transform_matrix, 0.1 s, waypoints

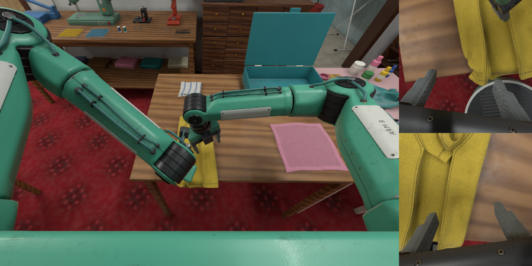R 503 -30 84, 7 -20 -98, 42 -88 21, 82. L 388 81 113, 38 13 -91, -32 -91 -27, 82. Base. Head 0 52. Camera 131 0 632, 62 0 -79, 0 -100 0
right matrix: 0.907 0.417 0.069 0.503 0.422 -0.885 -0.199 -0.030 -0.022 0.209 -0.978 0.084; gripper: 0.082
left matrix: 0.864 -0.325 0.385 0.388 -0.399 -0.908 0.130 0.081 0.307 -0.266 -0.914 0.113; gripper: 0.082
base: 0.000 0.000 0.000
head: 0.001 0.901

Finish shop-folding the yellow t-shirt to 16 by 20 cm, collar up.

right matrix: 0.851 0.489 0.192 0.485 0.522 -0.827 -0.209 -0.046 0.057 0.278 -0.959 0.084
left matrix: 0.753 -0.414 0.511 0.390 -0.543 -0.830 0.129 0.095 0.371 -0.375 -0.850 0.103; gripper: 0.079
head: -0.008 0.900
